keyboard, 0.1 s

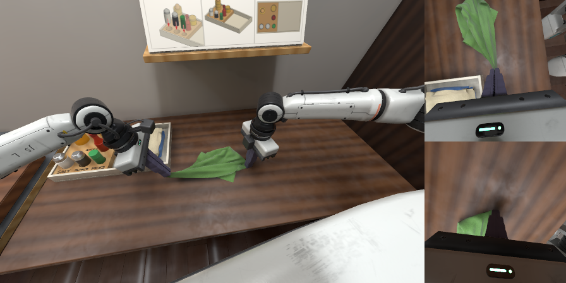R 138 491 319, -3 100 0, 37 1 -93, 0. L -151 439 256, 34 94 5, 15 0 -99, 2. Base. Head -19 49. Camera 1305, 0 75 66, 100 0 0

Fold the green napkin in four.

L> a2 r1 s1 z2
